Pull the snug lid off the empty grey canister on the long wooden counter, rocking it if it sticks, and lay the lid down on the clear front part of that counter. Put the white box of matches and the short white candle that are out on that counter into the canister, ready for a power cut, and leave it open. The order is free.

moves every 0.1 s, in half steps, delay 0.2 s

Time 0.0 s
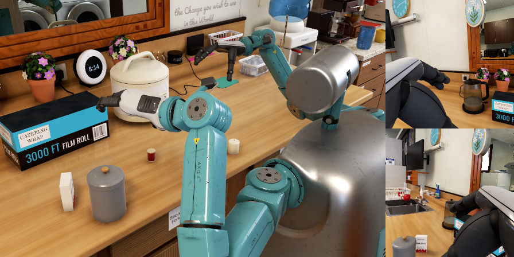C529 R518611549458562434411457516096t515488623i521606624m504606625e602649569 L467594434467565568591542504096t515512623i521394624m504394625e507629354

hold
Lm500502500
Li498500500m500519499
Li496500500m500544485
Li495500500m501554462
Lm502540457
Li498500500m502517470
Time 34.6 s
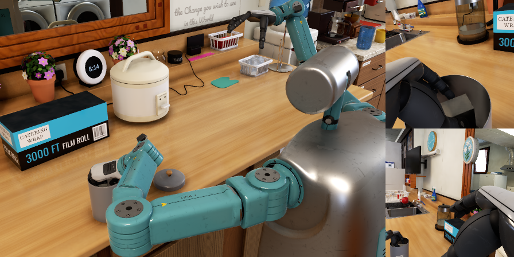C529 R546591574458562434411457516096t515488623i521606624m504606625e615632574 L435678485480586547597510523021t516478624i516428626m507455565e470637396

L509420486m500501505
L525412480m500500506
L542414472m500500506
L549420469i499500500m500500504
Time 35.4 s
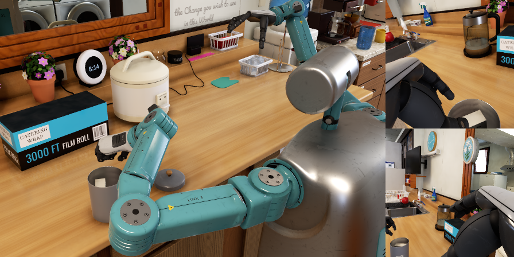C529 R546591574458562434411457516096t515488623i521606624m504606625e615632574 L446649477479586547597511524020t516478624i515428626m507456573e472630390

hold
hold
hold
hold
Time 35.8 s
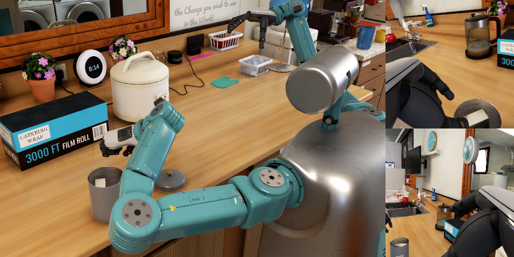C529 R546591574458562434411457516096t515488623i521606624m504606625e615632574 L449645475479586547597510524020t516478624i515428626m507457574e473629390

hold
hold
hold
hold
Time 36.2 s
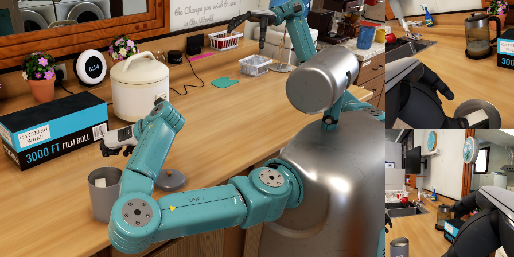C529 R546591574458562434411457516096t515488623i521606624m504606625e615632574 L449645475480586547597510524020t516478624i515428626m507456574e473629390

hold
hold
hold
hold
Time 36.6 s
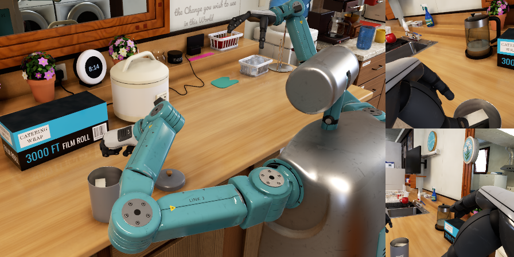C529 R546591574458562434411457516096t515488623i521606624m504606625e615632574 L449645475480586547597510524020t516478624i515428626m507456574e473629390

done
